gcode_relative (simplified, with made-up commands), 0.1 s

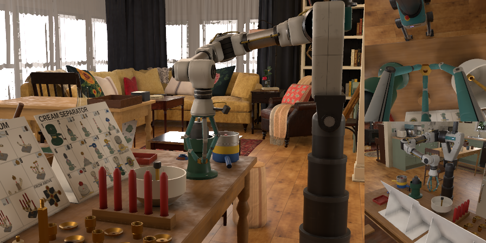R 401 55 100, 1 0 -100, 64 77 0, 24, tips 0 -18 199, 16 9 199, -16 10 199. Base. Camera 63 1535 457, 26 -95 -15, -96 -26 -1

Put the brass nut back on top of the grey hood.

G91 G1 X4.3 Y-13.0 Z20.3 A0.0 B0.0 C0.0 S9.0
